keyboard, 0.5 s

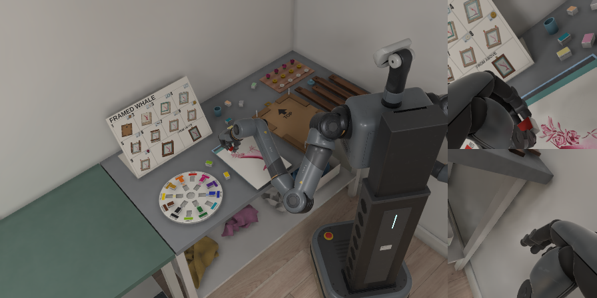R 626 1523 1422, -1 100 1, 28 -1 96, 96, tips 17 -13 122, 29 106 123, 6 107 125, -18 107 121. L -98 1371 1322, 0 100 0, 72 0 -69, 15, tips 17 -31 124, 25 -62 124, 6 -62 125, -13 -42 56. Base. Camera 2252, -7 72 69, 100 10 0

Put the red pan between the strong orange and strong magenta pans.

L> a70 f5 s58 q20 x15
